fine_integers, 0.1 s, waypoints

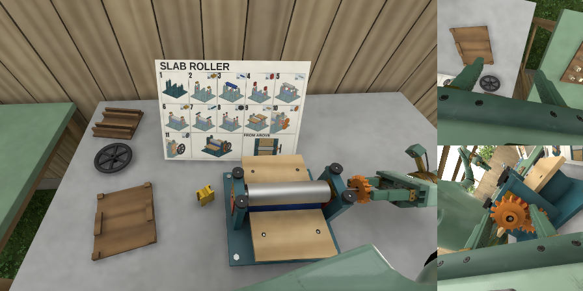R 250 -401 124, 23 97 1, 72 -16 -67, 62. L 339 337 291, 3 -1 -100, 29 96 0, 85. Base. Head -16 52. Camera 144 -21 551, 59 -17 -79, -28 -96 0
24955,-40062,12362,-15484,-4821,-8294,6250,33915,33708,29095,4557,30727,-109,8545,0,0,0,-2803,9089

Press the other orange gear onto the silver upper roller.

25033,-39453,12194,-15538,-4911,-8202,5270,33928,33727,29084,4557,30728,-114,8545,-2,2,3,-2752,9089
